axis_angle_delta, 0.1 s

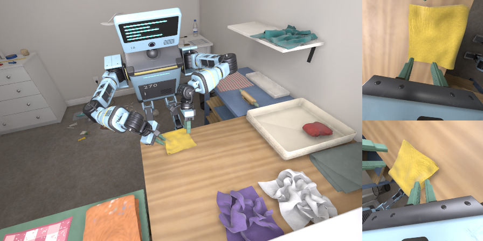R 594 -61 822, -11 50 -86, 77 -50 -39, 13. L 559 84 833, 24 -10 -96, -97 1 -25, 44. Base. Camera 1276 -78 1488, -77 14 -63, 25 97 -8

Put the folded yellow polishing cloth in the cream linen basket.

right position: -0.2 0.4 0.1; rotation: -0.31 -0.44 0.85 9.4
left position: 0.0 0.0 0.0
